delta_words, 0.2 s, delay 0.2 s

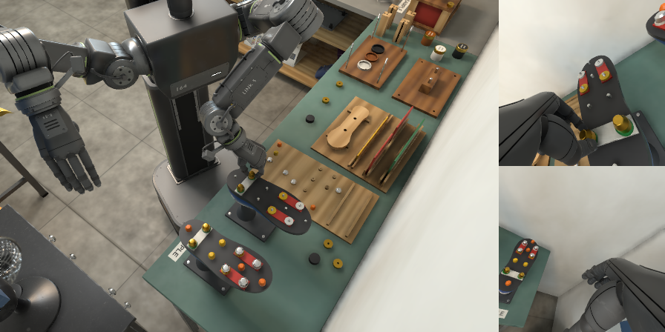R -285 538 362, 0 100 0, 52 0 -85, 81, tips 13 -10 103, 18 89 104, 3 90 105, -11 90 102, -24 88 86. L 20 816 519, 0 100 0, -95 0 31, 4, tips 15 -27 104, 13 -51 104, 6 -37 56, -8 -33 50, -18 -34 45. Base. Camera 1015, 1 83 55, 100 -2 0

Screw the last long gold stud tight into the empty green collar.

R right 0 tipaway 0 L near 1 cw 16 close 4t497490497i501507498m500499497r500499498l500499499 B500500500
